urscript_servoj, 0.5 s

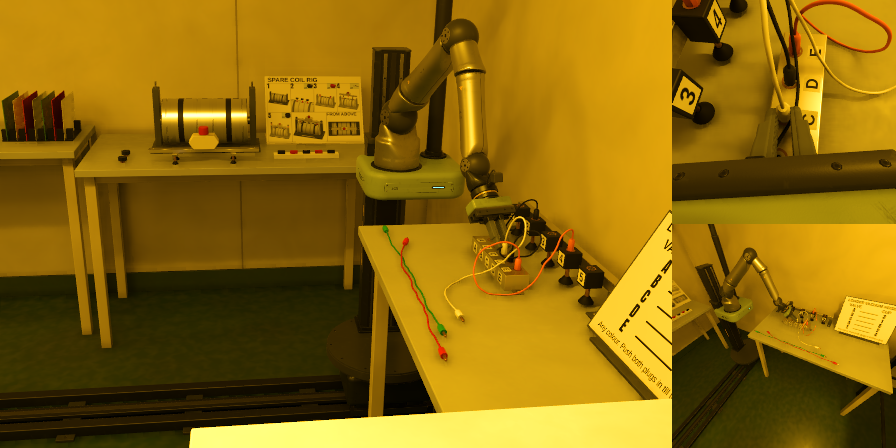R joints -23 40 -11 115 -11 -21 17, 642 144 882, 70 16 -70, 22 -98 0, 13. Torso joints 524. Base. Camera 2217 -485 1545, -93 12 -35, 12 99 2
servoj([-0.4063, 0.6951, -0.2006, 2.0075, -0.1857, -0.3596, 0.2880])
rq_move(226)
set_torso([0.524])
set_base([0.000, 0.000, 0.0000])

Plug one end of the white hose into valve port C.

servoj([-0.4147, 0.7225, -0.2109, 1.9954, -0.2009, -0.3597, 0.3114])
rq_move(255)
